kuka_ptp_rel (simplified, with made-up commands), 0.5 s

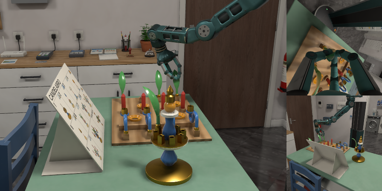R joints 11 45 46 -20 -100 -144, 491 -103 129, -58 24 -78, -37 77 52, 3, tips 0 -14 152, 6 3 151, -7 4 151. Torso joints 833. Base. Camera 108 1418 571, 33 -89 -32, -94 -34 -1

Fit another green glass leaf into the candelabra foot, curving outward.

PTP_REL {A1 -0.23, A2 -0.59, A3 10.68, A4 0.20, A5 -9.11, A6 -3.62}
GRIP(22.0)
SET_index({index_x 1.0, index_y -0.1, index_z 1.1})
SET_middle({middle_x -0.9, middle_y 0.4, middle_z 1.0})
